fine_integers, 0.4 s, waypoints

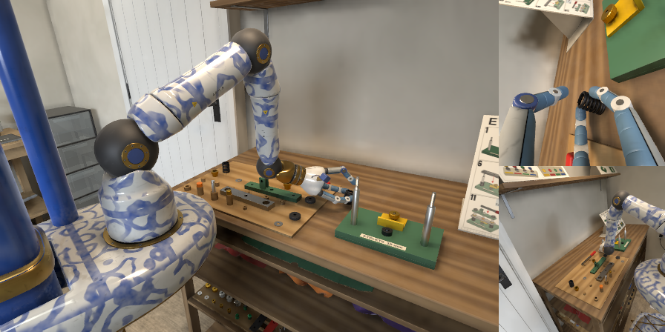R 619 -132 44, 71 -60 -38, -28 25 -93, 35, tips 0 -32 147, 20 10 151, -20 9 151. Base. Camera -104 -559 464, 59 72 -38, 76 -65 -6
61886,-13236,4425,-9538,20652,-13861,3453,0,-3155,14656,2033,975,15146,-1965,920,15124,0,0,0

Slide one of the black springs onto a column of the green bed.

61385,-12767,4225,-9549,20646,-13857,1962,0,-3109,14654,1387,915,14977,-1327,881,14954,0,2,2
